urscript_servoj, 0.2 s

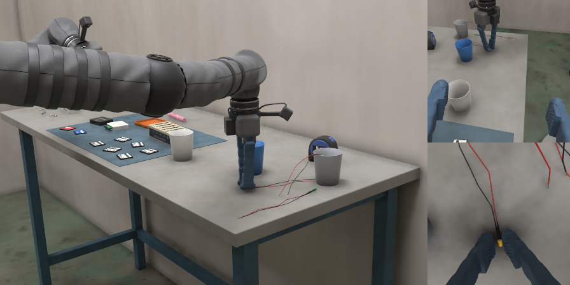R joints 78 4 -83 48 -136 105 25, 661 -27 866, 0 0 -100, -25 -97 0, 11. L joints 1 57 21 111 -95 96 -88, 457 341 1065, 35 -81 -46, -94 -32 -15, 124. Camera 141 -1103 1296, 37 89 -27, 92 -39 -4
servoj([1.3622, 0.0653, -1.4516, 0.8335, -2.3673, 1.8243, 0.4376]) # right
rq_move(232) # right
servoj([0.0159, 1.0006, 0.3751, 1.9369, -1.6645, 1.6801, -1.5303]) # left
rq_move(0) # left

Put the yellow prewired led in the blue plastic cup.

servoj([1.3511, 0.0627, -1.4518, 0.8272, -2.3700, 1.8089, 0.4421]) # right
servoj([0.0173, 1.0005, 0.3731, 1.9354, -1.6644, 1.6797, -1.5307]) # left
